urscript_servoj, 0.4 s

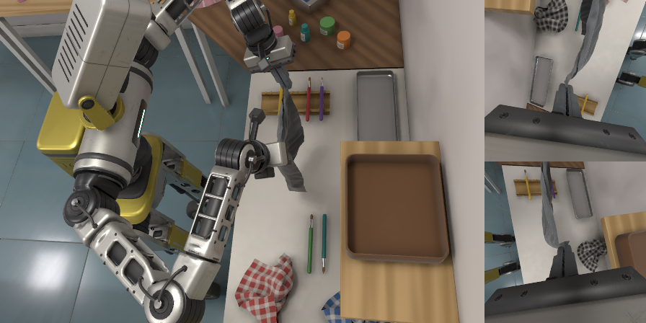R joints 99 41 -81 115 91 -71 -18, 437 -47 339, 31 42 -85, 94 0 34, 1. L joints 106 53 -85 117 93 -84 -26, 436 161 341, 33 -18 -93, -94 0 -34, 2. Torso joints 444. Base. Camera 549 -502 1222, -20 44 -88, 98 10 -17
servoj([1.7326, 0.7214, -1.4141, 2.0100, 1.5896, -1.2403, -0.3162]) # right
rq_move(252) # right
servoj([1.8500, 0.9249, -1.4836, 2.0480, 1.6286, -1.4589, -0.4536]) # left
rq_move(251) # left
set_torso([0.444])
set_base([0.000, 0.000, 0.0000])

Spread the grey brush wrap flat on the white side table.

rq_move(255) # right
rq_move(245) # left
